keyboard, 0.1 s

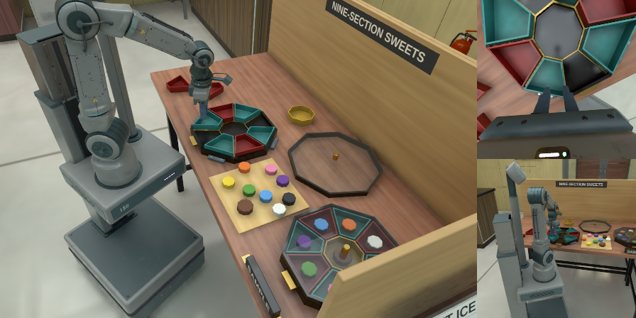R -103 714 983, 0 100 1, -7 1 -100, 25. Base. Camera 790, 2 69 72, 100 -3 0

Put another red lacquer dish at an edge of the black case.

> a6 r3 w19 e3 z4
